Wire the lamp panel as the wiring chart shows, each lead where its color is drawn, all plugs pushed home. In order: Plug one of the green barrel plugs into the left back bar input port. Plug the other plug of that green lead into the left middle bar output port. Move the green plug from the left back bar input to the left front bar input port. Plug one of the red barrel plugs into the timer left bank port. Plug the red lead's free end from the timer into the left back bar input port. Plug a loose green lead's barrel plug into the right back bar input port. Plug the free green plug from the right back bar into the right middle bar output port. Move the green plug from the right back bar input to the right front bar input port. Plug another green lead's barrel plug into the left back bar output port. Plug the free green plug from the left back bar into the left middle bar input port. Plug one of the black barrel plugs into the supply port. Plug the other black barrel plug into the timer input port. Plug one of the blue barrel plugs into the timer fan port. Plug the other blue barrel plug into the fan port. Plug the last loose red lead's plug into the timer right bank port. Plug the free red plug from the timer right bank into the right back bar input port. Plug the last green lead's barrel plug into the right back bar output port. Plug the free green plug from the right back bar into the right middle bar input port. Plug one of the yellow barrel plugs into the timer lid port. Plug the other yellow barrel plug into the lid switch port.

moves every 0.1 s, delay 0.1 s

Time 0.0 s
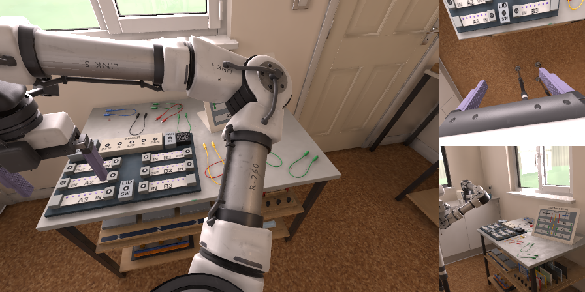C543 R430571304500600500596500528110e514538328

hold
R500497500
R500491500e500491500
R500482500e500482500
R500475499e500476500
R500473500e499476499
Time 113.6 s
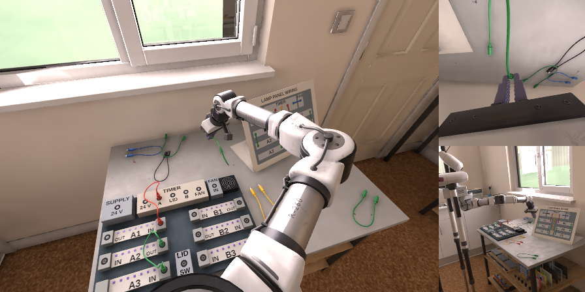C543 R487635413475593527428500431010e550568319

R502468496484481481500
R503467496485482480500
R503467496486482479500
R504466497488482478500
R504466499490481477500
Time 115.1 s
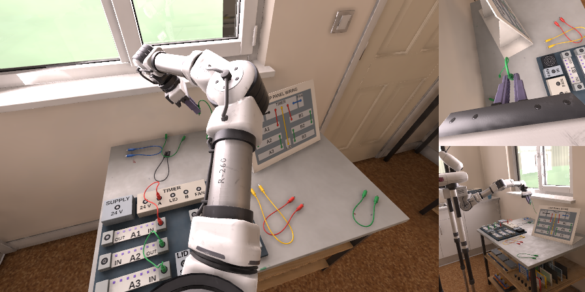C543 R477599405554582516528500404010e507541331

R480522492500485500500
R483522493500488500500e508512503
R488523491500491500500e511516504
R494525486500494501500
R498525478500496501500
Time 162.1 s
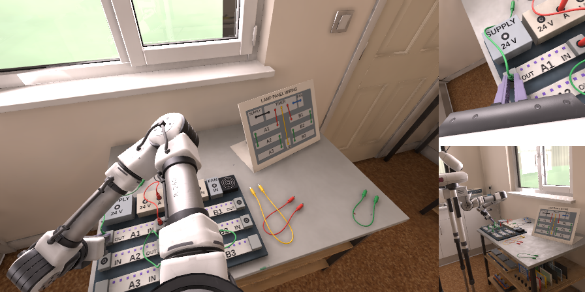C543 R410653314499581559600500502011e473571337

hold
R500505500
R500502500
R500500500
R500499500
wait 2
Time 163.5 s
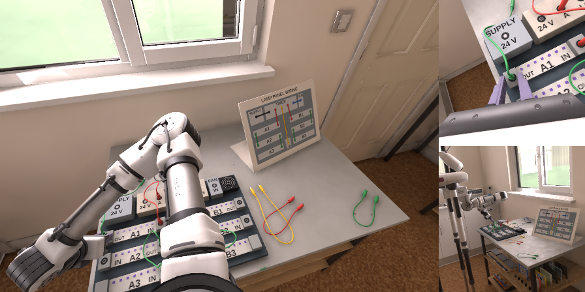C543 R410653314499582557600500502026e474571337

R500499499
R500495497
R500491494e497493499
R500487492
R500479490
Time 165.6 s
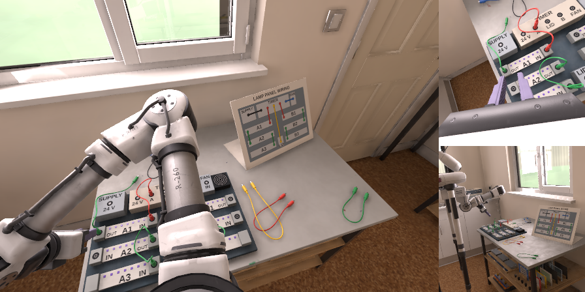C543 R410630307499582557600500502026e472556335

B474469500
B479476500
B487485500
hold
hold
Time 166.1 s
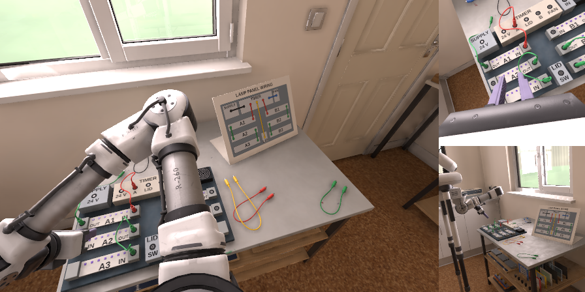C543 R410630308499582557600500502026e473557335

hold
hold
hold
hold
hold
R498497505499496500500
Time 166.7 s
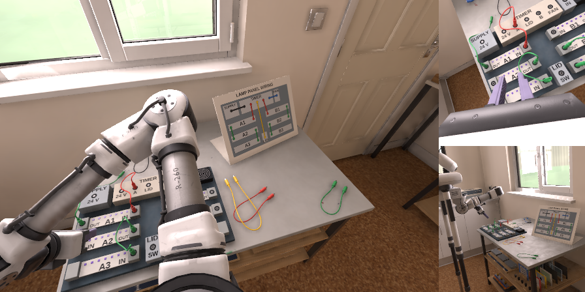C543 R410630307499582557600500502026e474556334

R495493511499492500500
R491490519498487500500
R489489525497482500500
R486488533497477499500e542492502
R483489538496474499500e544494501
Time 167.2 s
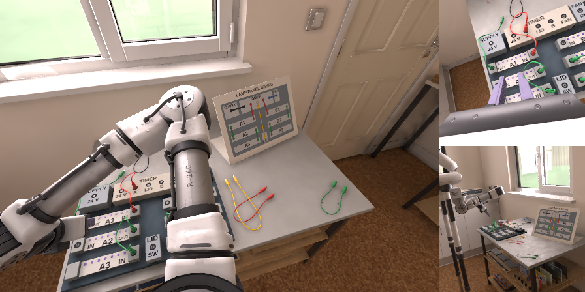C543 R407626314489584554598500519026e484555336

R481491541496472499500e541500500
R482494541496471498500e534505500
R482497542496471497500e527510501
R482499543497471497500e518514502
R482503542497471497500e510517503
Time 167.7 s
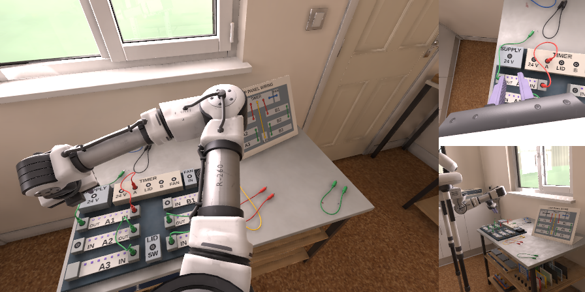C543 R398622335470588537578500563026e502555336

R483506542497471497500e502517503
R484509541498471497500e494520504
R484512540499471497500e487524505
R485516538499471496500e480526505
R486521537499471495500e472527504
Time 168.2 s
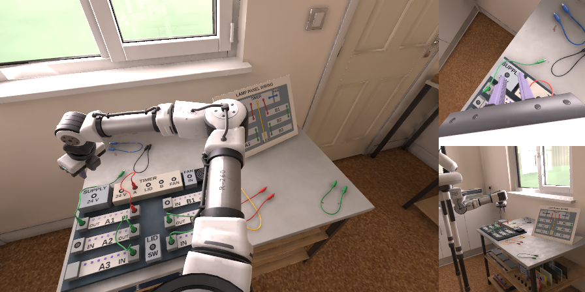C543 R389626356462591515537500593026e501565338

R488525535500471495500e469527502
R490527531501472496500e466525501
R492526525501475497500e467520499
R493524520501480497500
R495519514501485498500
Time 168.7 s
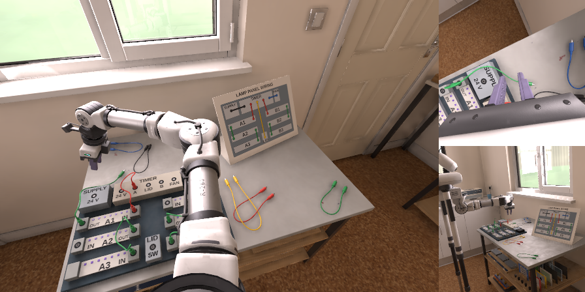C543 R383638373467594495488501599026e486578339

R497514510501489498500
R499507505501494499500
hold
hold
hold
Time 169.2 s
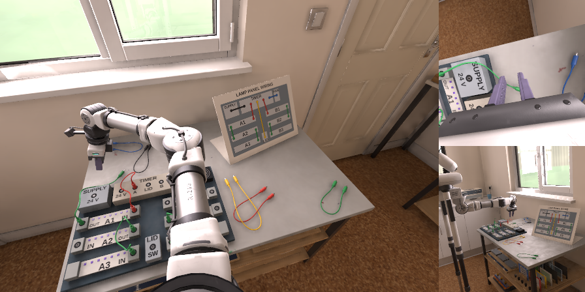C543 R382644377470595490472501596026e478582337

hold
R502500500502496496500
R504500500503491493500
R506500499505486488500
R508500499507482485500
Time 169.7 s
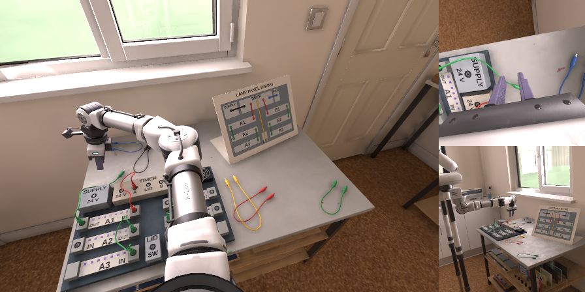C543 R383644377477597491464500593026e475581337

R509499499509480484500
R510498501510480484500
R509499501511480485500
R508498501512479486500e489485497
R508498502513480487500e493484498
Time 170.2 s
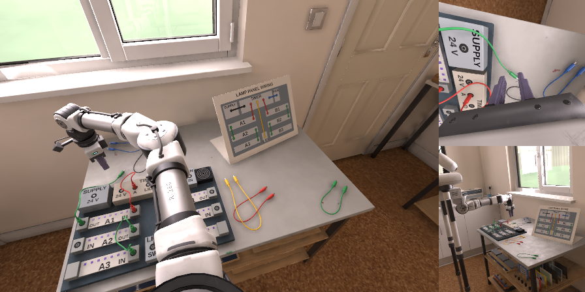C543 R387643377505600506434499575026e466576335

R507497502514480487500e497486498
R507498502514480488500e501488499
R506497503515480490500e504485500
R506501503514482492500e506486500
R504505502513484494500
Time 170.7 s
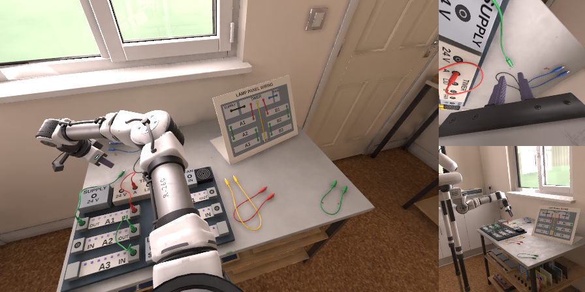C543 R391642379518592535411499546026e465568334

R503512501510488496500
R503519501507491497500
R503525501505494498500
R503526500504495499500
R501522499503496499500
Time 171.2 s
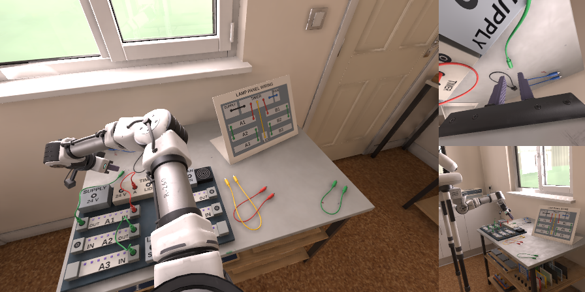C543 R393651379516585551405500530026e467568334

R502516500502498499500
R501509500501499500500
R500503500
hold
hold
hold
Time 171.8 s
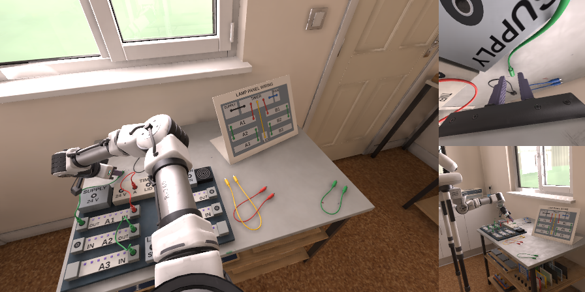C543 R393656379514583554404499527026e467571335

hold
R501501501
R501503503500500499500
R501505504
R501505504
R501505503
R501504503e498499499
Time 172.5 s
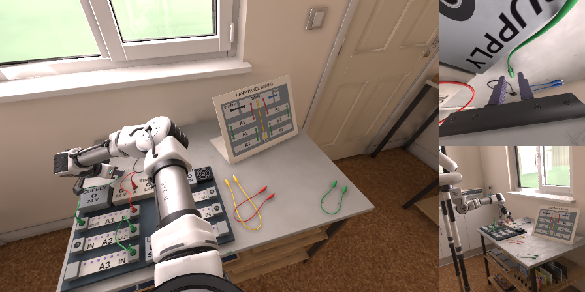C543 R394658381515583554404500527026e467573335

R501504504
R500504504
R501505503
R501506502
R501506502
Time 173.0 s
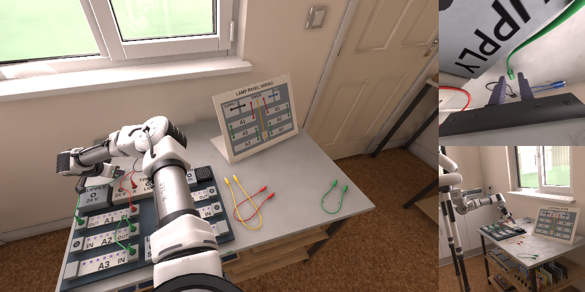C543 R394659382515583554404500527026e466572335

R500505501
R500505500
R500505501
hold
R500500500
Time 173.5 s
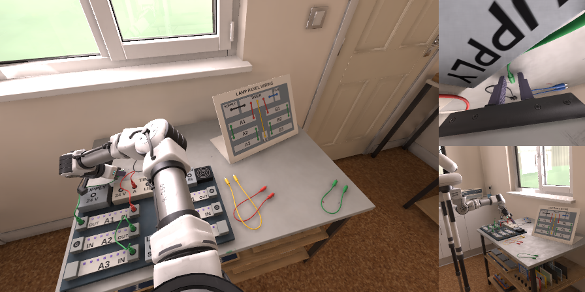C543 R394661383515583554404500527025e465574335

hold
hold
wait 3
R500500501500500500474
hold
hold
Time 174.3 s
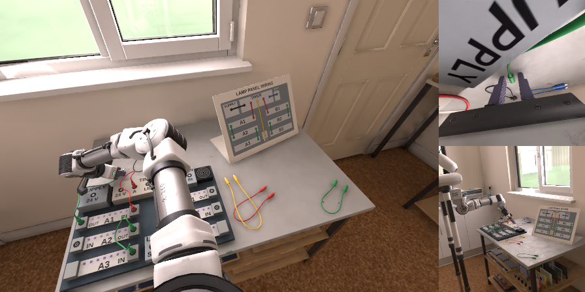C543 R394661383515583554404500527026e466574334

hold
hold
hold
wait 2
R500499500
R500496499
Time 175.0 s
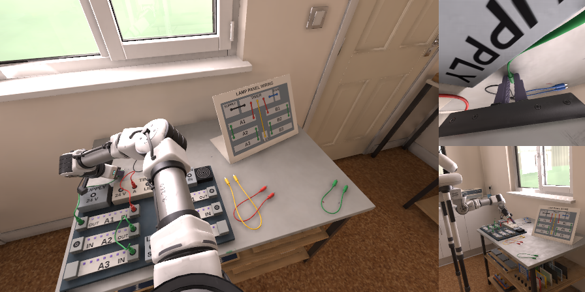C543 R394661383515583554404500527011e466574334

R500491498500501501500
R500487496499503501500
R500484493497506501500
R500481488494509502500
R501479485491513503500
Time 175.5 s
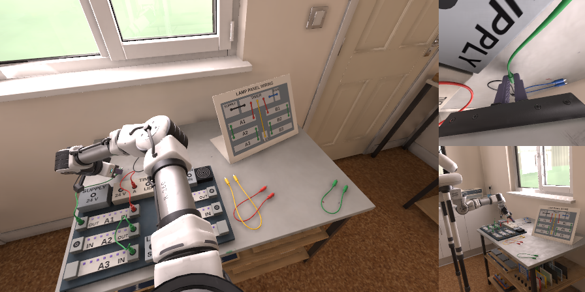C543 R394656381516584552405499531011e466572335

R501478482489518505500
R501479480488521506500e502494500
R500479478487523508500e504494501
R499479478487524509500e509493501
R499479477487524511500
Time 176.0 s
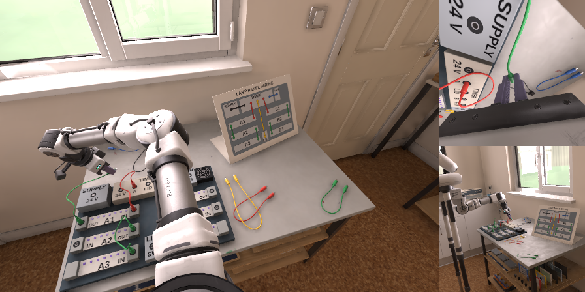C543 R394645372520594529419499559011e468568335

R498479477488524512500
R498479478490524513500
R497481478491524513500
R496484477492524514500e528497504
R496487475493524515500
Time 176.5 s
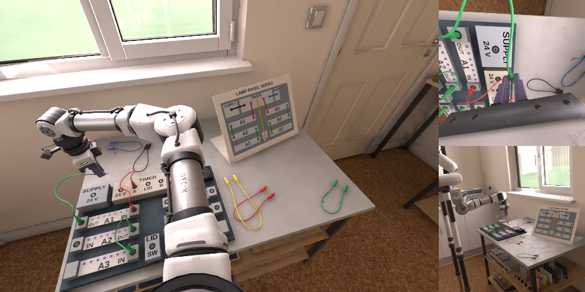C543 R393635360506600504451499587011e478567337

R496490474494524516500
R496493474496524516500
R495496474497524516500e532503501
R495498473499524516500e532499499
R496499473500524516500
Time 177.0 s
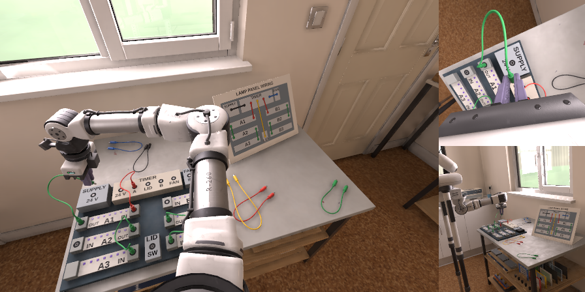C543 R391630347478598499493500600011e494567338

R497499473502524516500
R497498474503524516500
R497498474504524516500
R497498475505524515500
R498498475507524515500
